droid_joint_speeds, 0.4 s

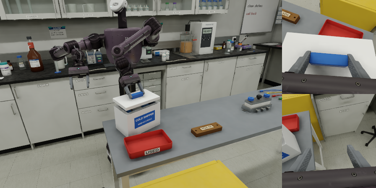R joints 52 67 -43 120 -66 -31 -65, 564 -250 267, 70 12 -70, 16 -99 -1, 80. L joints 114 -1 -126 85 -75 -12 28, 610 81 219, 57 37 -73, 57 -82 2, 80. Torso joints 802. Base. Camera 1545 74 629, -92 3 -40, 5 100 -3

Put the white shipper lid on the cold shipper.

[0.00, 0.00, 0.00, 0.00, 0.00, 0.00, 0.00, 0.27, -0.05, 0.00, -0.02, -0.01, 0.04, -0.03, 0.00, 0.37, 0.000, 0.000, 0.000, 0.000]
